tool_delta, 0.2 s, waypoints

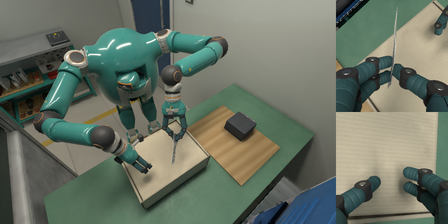R -116 643 285, 42 91 2, 60 -26 -75, 30, tips 0 -24 145, 12 23 147, -12 24 147. L 15 545 353, 5 87 -50, -98 15 15, 0, tips 0 7 144, 12 -6 146, -12 -5 146. Base. Camera 808, -2 75 66, 100 3 0

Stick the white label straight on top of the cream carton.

R489519500500514510501t500500500i500500500m500500500 L499542498518477519500t500489494i500509496m500511494 B500500500
